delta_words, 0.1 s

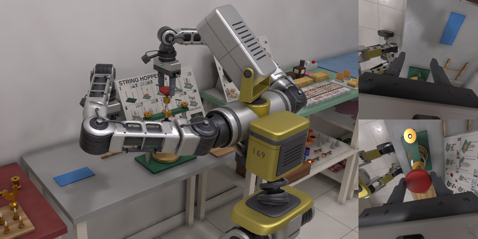R -32 548 1456, 1 100 0, -61 0 79, 56. L -226 623 1237, 0 100 0, -61 0 79, 59. Base. Camera 854, 1 42 91, 100 -3 0

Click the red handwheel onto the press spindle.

R down 5 close 10 L right 0 tipaway 0
